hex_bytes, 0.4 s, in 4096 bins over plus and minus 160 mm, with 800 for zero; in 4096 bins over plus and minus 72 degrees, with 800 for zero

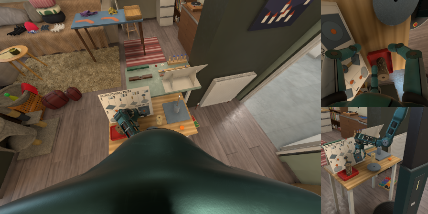R -198 809 330, -1 100 -1, -51 -1 -86, 74, tips 0 -45 152, 39 23 152, -39 23 152. Base. Camera 971, 0 87 50, 100 0 0

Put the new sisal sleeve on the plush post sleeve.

B174B97DC7FE801969801800800800800800800800800800800800800
